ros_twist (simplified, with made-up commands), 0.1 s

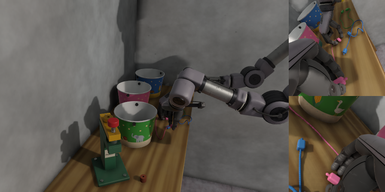R 648 -156 15, -3 6 -100, 90 44 0, 26, tips 15 26 124, 22 68 125, 5 67 125, -11 40 66, -27 37 59. L 609 113 130, 4 -2 -100, -20 98 -3, 9, tips 14 -34 124, 21 -58 126, 5 -59 125, -12 -43 56, -28 -40 51. Base. Camera 619 948 627, 13 -90 -41, -99 -16 4

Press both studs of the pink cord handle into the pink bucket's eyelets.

right_twist: {linear: {x: 0.000, y: 0.000, z: 0.000}, angular: {x: 0.00, y: 0.00, z: 0.00}}
right_gripper: {position: 0.023}
right_thumb: {thumb_x: -0.002, thumb_y: 0.028, thumb_z: 0.000}
right_index: {index_x: -0.001, index_y: -0.026, index_z: 0.000}
right_middle: {middle_x: 0.000, middle_y: -0.036, middle_z: -0.004}
right_ring: {ring_x: 0.000, ring_y: 0.000, ring_z: 0.000}
right_little: {little_x: 0.000, little_y: 0.000, little_z: 0.000}
left_twist: {linear: {x: 0.000, y: 0.000, z: 0.000}, angular: {x: 0.00, y: 0.00, z: 0.00}}
left_gripper: {position: 0.000}
left_thumb: {thumb_x: 0.000, thumb_y: 0.000, thumb_z: 0.000}
left_index: {index_x: 0.000, index_y: 0.000, index_z: 0.000}
left_middle: {middle_x: 0.000, middle_y: 0.000, middle_z: 0.000}
left_ring: {ring_x: 0.000, ring_y: 0.000, ring_z: 0.000}
left_little: {little_x: 0.000, little_y: 0.000, little_z: 0.000}
cmd_vel: {linear: {x: 0.000, y: 0.000}, angular: {z: 0.00}}
